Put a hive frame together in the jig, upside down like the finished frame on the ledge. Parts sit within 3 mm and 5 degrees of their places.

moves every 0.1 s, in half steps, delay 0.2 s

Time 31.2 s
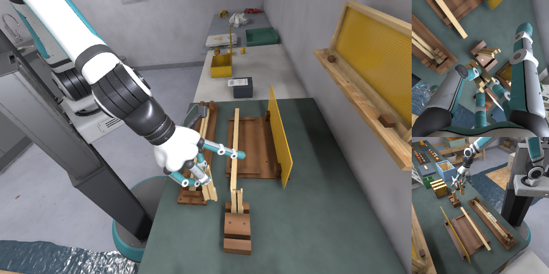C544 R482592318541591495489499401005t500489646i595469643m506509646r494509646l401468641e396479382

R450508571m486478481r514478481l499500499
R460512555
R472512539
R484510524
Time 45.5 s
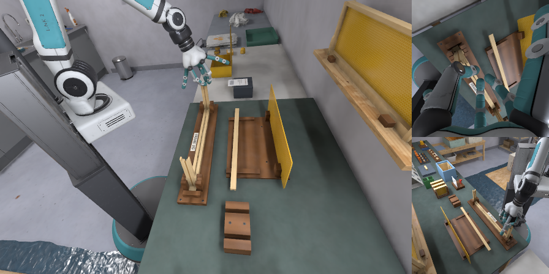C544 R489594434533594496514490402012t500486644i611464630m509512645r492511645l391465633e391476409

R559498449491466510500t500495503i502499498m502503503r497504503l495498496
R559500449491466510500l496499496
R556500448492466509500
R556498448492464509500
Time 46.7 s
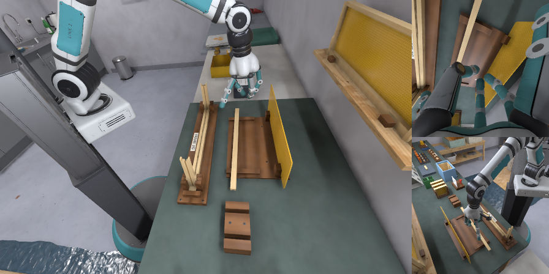C544 R528595402512599499582490444017t500484647i612463629m510513647r490513647l388464629e428492403

R556508451498466507500
R556508451499466508500
R553508451499466508500
R546506459499470506500
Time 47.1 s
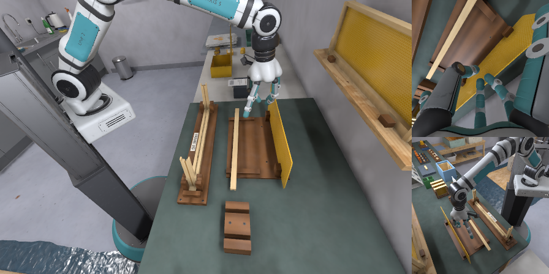C544 R542598389504600500596496471017t500484647i612463629m510513647r490513647l388464629e441504398

R536504468501478504500
R522502479500484503500
R513500487498490501500
R505498493500496500500
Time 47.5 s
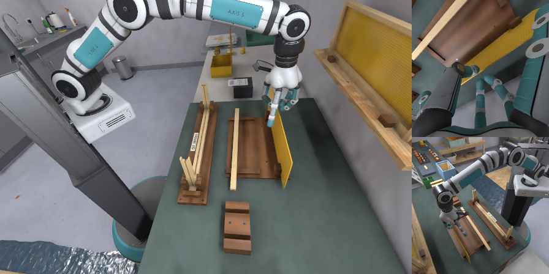C544 R550599383500600500599500486017t500484647i612463629m510513647r490513647l388464629e450517395

hold
hold
hold
hold
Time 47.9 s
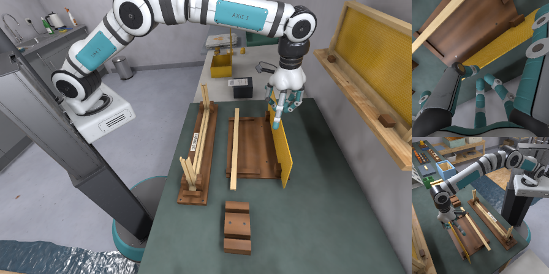C544 R551599383500600501599500488017t500484647i612463629m510513647r490513647l388464629e451519394

hold
R495496504
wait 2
R497496500
hold
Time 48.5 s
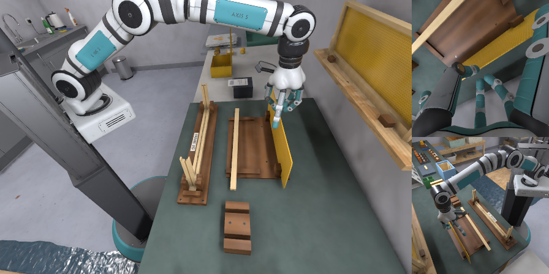C544 R550599383500600500599500488017t500484647i612463629m510513647r490513647l388464629e451518394

R497500500
R496514501
R496530501
R497550500
R497564500
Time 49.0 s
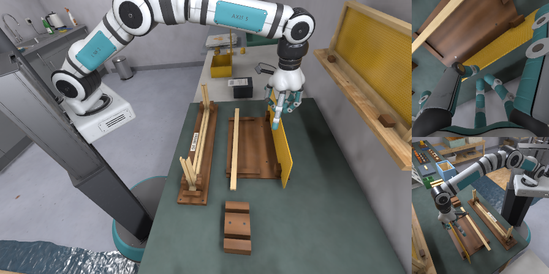C544 R550602383500600501599500488017t500484647i612463629m510513647r490513647l388464629e451519394

R496570498500498500500
R496564498t500502500m499498500r501499500
R496548498t500505500m497496500r503496500
R497530500499500498500t500505500m497496500
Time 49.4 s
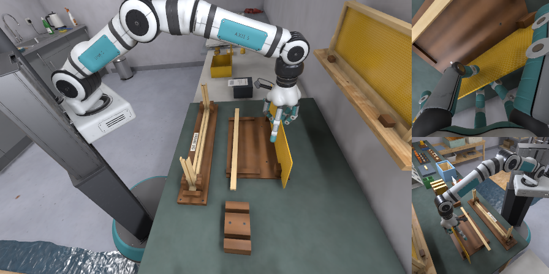C544 R550617383500600501599500489016t500484647i612463629m510513647r490513647l388464629e454524394

R496514501t500505500m497495500r503496500
Rt500505500m496495500r503495500
Rt500505500m496495501r504495500
Rt500505500m495494501r505494502
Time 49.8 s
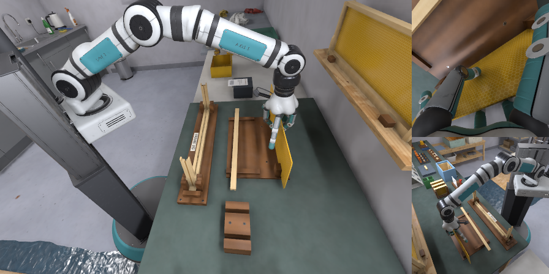C544 R550622383500600500599500489004t500491647i612463629m507508648r493508648l388464629e454525394

Rt500503498i500500501m496496497r505495499
Rt500508494i497501503m493492492r506493492l503501503
Rt500513491i494502505m491489489r509490488l506502505
Rt500513491i494502505m491489490r509490489
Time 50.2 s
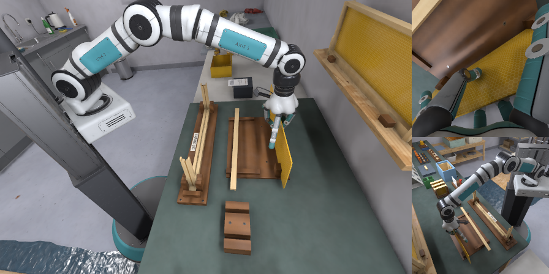C544 R550622383500600500599500489001t500492647i611464630m506507648r494507649l389464631e454525394

Ri494502505l506502505
Rt500511493i494502505r508490492l506502505
Ri494502505l506502504
R497494500i494502504l506502504
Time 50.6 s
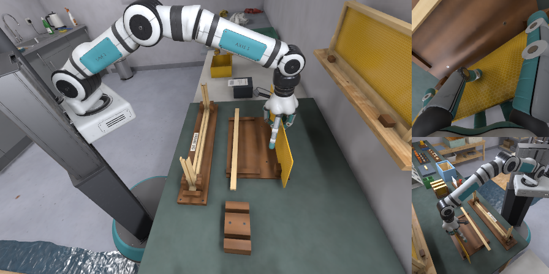C544 R550622383500600500599500489001t500493646i605466636m506507648r494507647l395466636e454525394

Ri494502504l507502504
Ri494502504l507502504
Ri494503504r508491492l507502504
Ri495502503l506502503
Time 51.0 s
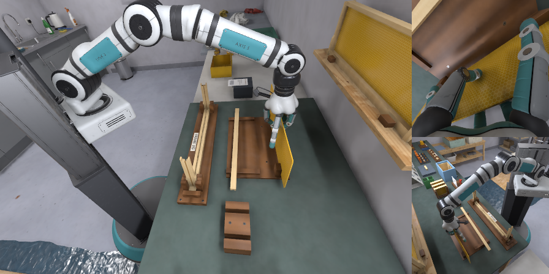C544 R550622383500600500599500489001t500493646i597468642m506507648r494507647l405469642e454525394

R497488500r508491493l505502503
R497470500
R497450500i498501501
R493432501
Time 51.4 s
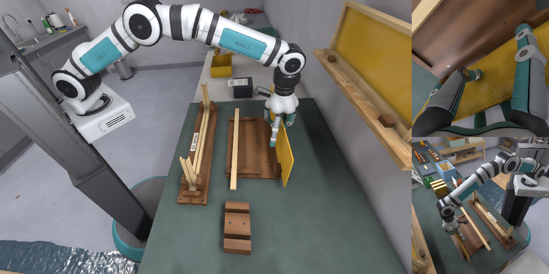C544 R550618383500600500599500489001t500493646i593470644m506507648r494507647l410471645e454524394

R478422502
R453424506499500498500
R430432509
R414442512499500498500
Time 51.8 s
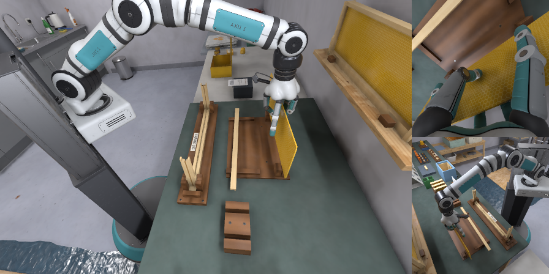C544 R546604383501600500599499489001t500493645i592471644m506507648r494507647l410471645e447513395

R408450511499500498500
R408454511497500497500
R410454510
R410452510499500498500
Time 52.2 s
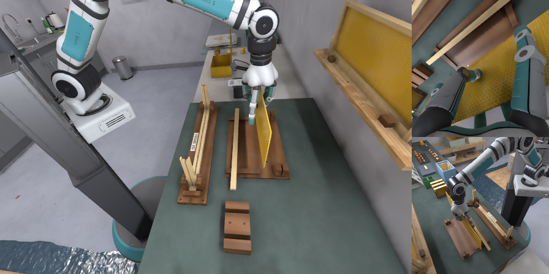C544 R526593386504600498599496489001t500493646i591471644m506507648r494507647l410471645e430494397

R410452510499500498500
R408452511499500498500
R408454511499500498500t500512493i498500500m491489491r508492494
R408458511499500498500
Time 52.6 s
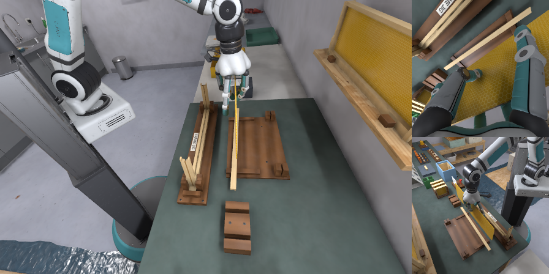C544 R504582388506600497599494489001t500493645i591471644m506507648r494507647l410471645e410481399

R408468511
R408482511498500501500
R418492511
R437500508i500500501m490488490
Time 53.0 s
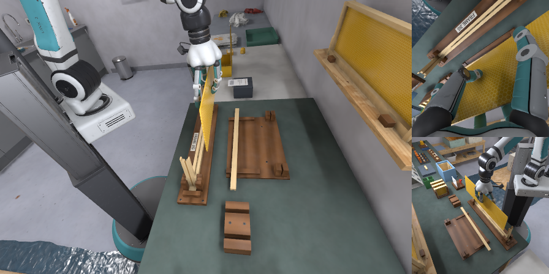C544 R484577390507600496599492489001t500494645i589471645m506507648r494508648l410471645e389475402

R459502503
R476502502
R487500500
hold
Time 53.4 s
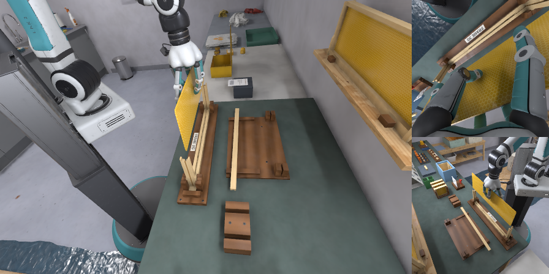C544 R476577391507600496599493489001t500494645i590471645m506508647r494508648l410471645e379474403

hold
hold
hold
hold
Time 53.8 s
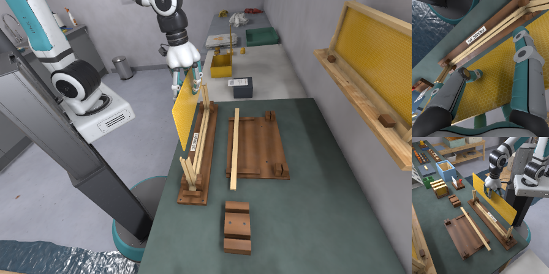C544 R475577391506600496599493489001t500494645i589471645m506508647r494508648l410471645e379474403

R500502500
R502502499
hold
hold
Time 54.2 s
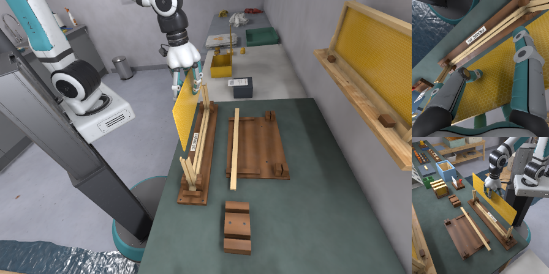C544 R476578391506600496599493489001t500494645i589471645m506508647r494508648l410471645e379474403

hold
R500510503500502497500
R501520504500504497500
R500526503500504497500
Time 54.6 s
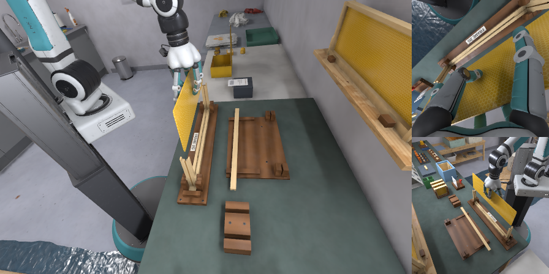C544 R476580392507600496599492488001t500494645i589471645m506508647r494508648l410471645e380474402

R498528501
R493522501500500500500t499511492i501500499r507492494
R487514500
R492512499
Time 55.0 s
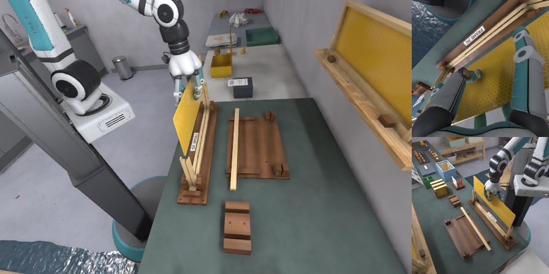C544 R475585392508600496599492487001t500494645i590471645m506508647r494508648l410471645e381474402

R500514500t499511493i499500500
R504514499
R506512498
R502510499
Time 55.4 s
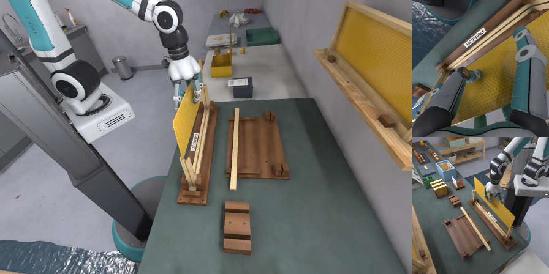C544 R475588392508600496599492487001t500494645i589471645m505508647r494508648l410471645e383474402

R497508500
R497506500
hold
R500498500
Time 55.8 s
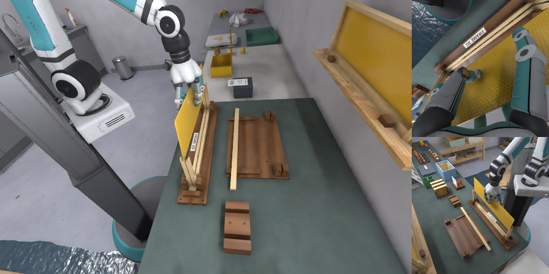C544 R475590392508600496599492487001t500494645i589471645m506508647r494508647l410471645e384474402

hold
R500496500
R499484498
R499470498
R499464498t499511493m489488490r507493495
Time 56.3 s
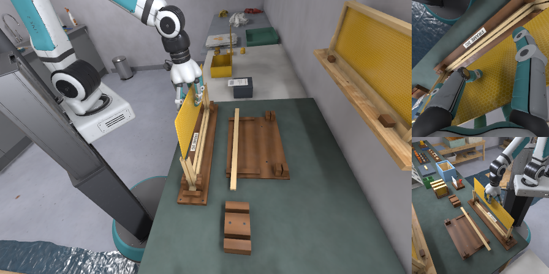C544 R475589392508600496599492487001t500494645i589471645m505508647r494508647l410471645e383474402

R500464500
R500464500
R500466500t499511493m490488491r509489492
R499480498
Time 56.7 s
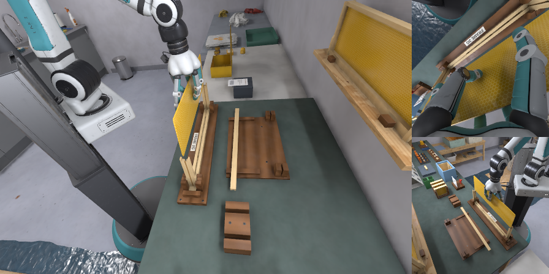C544 R475581392508600496599491487001t500494645i589471645m505508647r493508648l410471645e379474403

hold
R500498500
hold
R500500500
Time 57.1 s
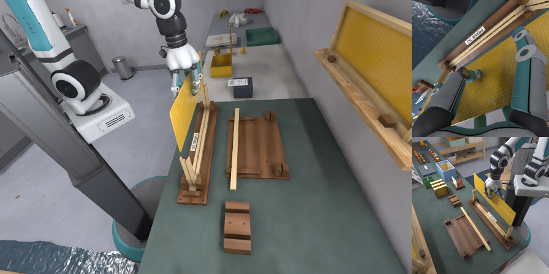C544 R475579392508600496599491487001t500494645i589471645m506507647r494508648l410471645e378474403

R494506499499498496500
R493514501498496491500t499511493m490487490r510489491
R493522501499496493500
R497526500
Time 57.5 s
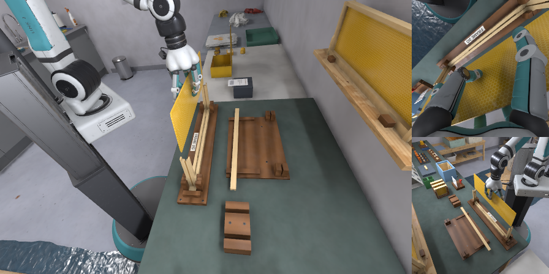C544 R475581392511599495599488489001t500494645i589471645m506507647r494508647l410471645e377474403

R506520498
R513514497
R507512499
R498514501
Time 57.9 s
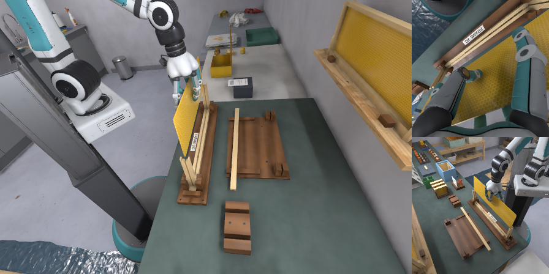C544 R476585392512599495599487489001t500494645i589471645m506507647r494508647l410471645e379474403

R494514502
R494512502
R497510500
R500510500t499511494m491488491r511489491
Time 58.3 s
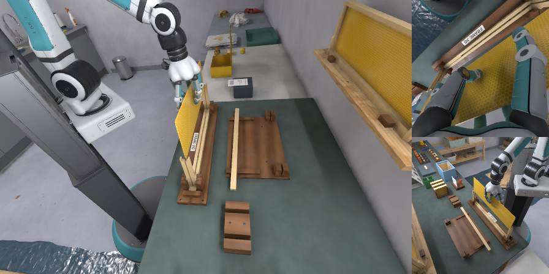C544 R475589392512599495599487489001t500494645i589471645m506507647r494508647l410471645e381474402

R502506499
hold
hold
R498482501
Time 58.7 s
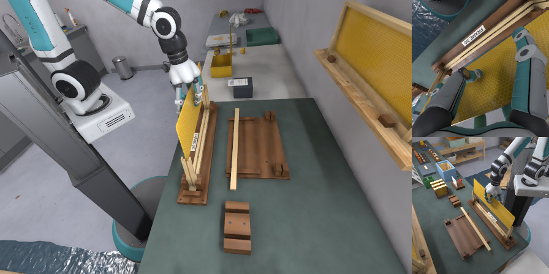C544 R475590392512599495599487489001t500494646i589471645m506507647r494508647l410471645e382474402

R500468500t499511493r512489490
R500460500
R499464498
R499478498
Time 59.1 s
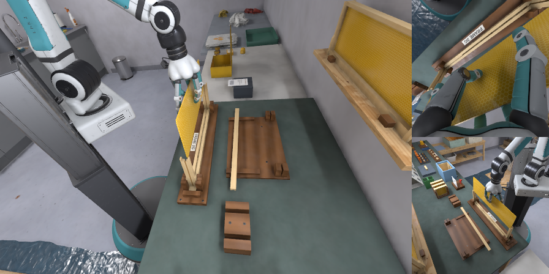C544 R475584392513599495599487489001t500494645i589471645m506507648r494508647l410471645e379474403

hold
R500498500
hold
R500498500500502500500
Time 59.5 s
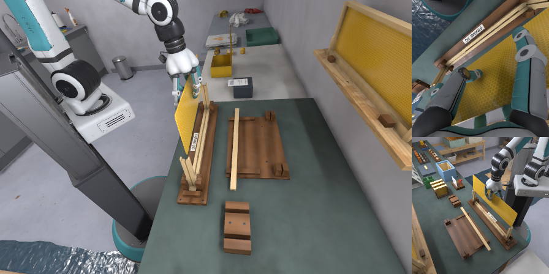C544 R475582392512599495599487489001t500494645i589471645m506507648r494508647l410471645e377474403

R500492497501504502500
R499486496501508502500
R499496496501506502500t499510493m492488491r512488489
R499510498
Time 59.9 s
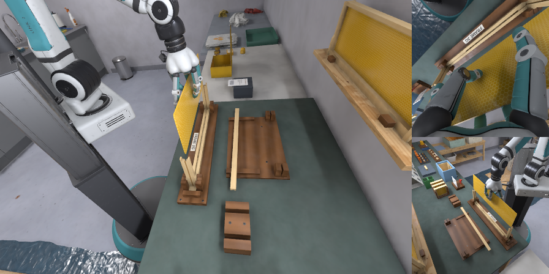C544 R475581391512599495598488485001t500494645i589471645m506507648r494508647l410471645e377474403

R500510500
hold
hold
hold
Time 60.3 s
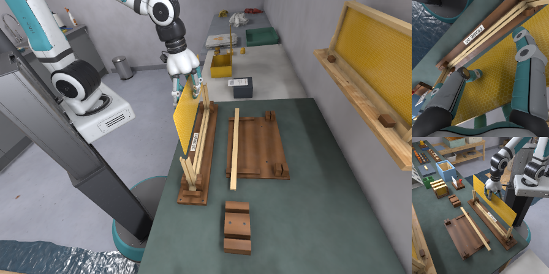C544 R475582391511599496598488485001t500493645i589471645m507507647r495507647l410471645e378474403

hold
hold
hold
hold
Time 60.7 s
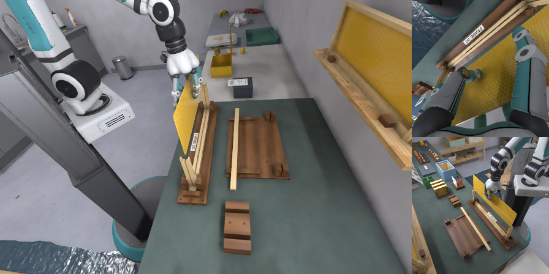C544 R475582391511599496598488485001t500493645i589471645m507507647r495507647l410471645e378474403

R497506503500502500500
R495512504501504502500
R501512502
R509512498
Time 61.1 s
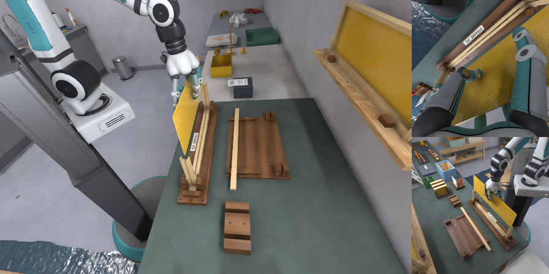C544 R475584392510599496598489484001t500493645i589471645m507507647r495507647l410471645e379474403

R507516499
R500520500
R494518499
R492512499
